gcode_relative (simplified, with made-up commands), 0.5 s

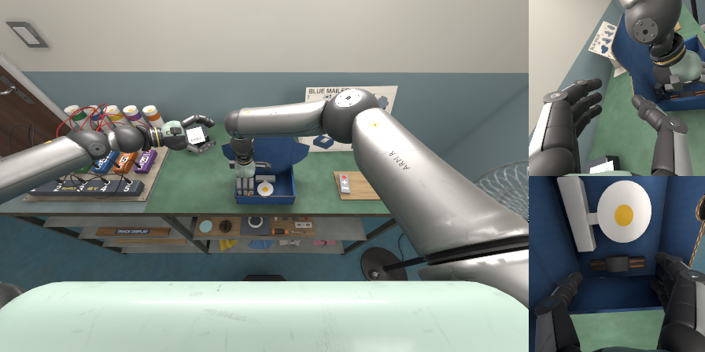R 541 75 53, 0 1 -100, -100 2 0, 111, tips 0 -62 145, 23 61 147, 0 67 147, -23 61 147. L 606 192 263, 45 -84 -30, -70 -12 -71, 44, tips 0 32 145, 23 -30 146, 0 -30 147, -23 -30 147. Base. Head 0 54. Camera 129 3 680, 58 0 -82, 0 -100 0

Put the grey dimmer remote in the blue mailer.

T1 G91 G1 X-10.6 Y-6.9 Z63.9 A0.0 B0.0 C0.0 S107.4
T1 M100 (middle) 0.0 -3.6 -0.9
T2 G91 G1 X-0.3 Y-0.1 Z0.2 A0.0 B0.0 C0.0 S43.7
